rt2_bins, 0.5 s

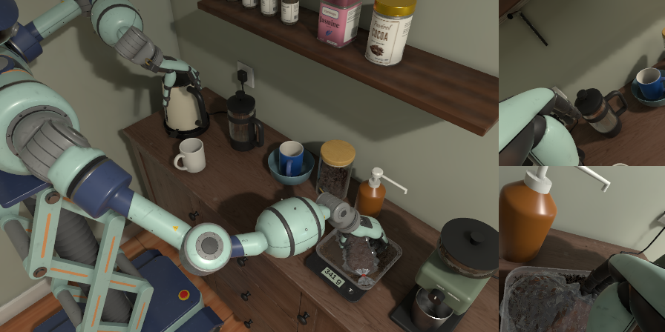R 574 -646 44, 1 1 -100, 80 -60 0, 67, tips 15 -2 124, 21 80 128, 4 80 127, -13 89 122. L 448 -66 315, 0 0 -100, -100 0 0, 96, tips 15 12 123, 21 -106 124, 4 -106 125, -13 -107 122. Camera -35 -908 950, 46 54 -70, 73 -68 -4

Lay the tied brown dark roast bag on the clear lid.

0 128 128 128 128 128 128 0 128 120 126 128 140 124 128 144 125 128 136 126 128 128 128 128 128 128 0 128 128 128 128 128 128 128 128 128 128 128 128
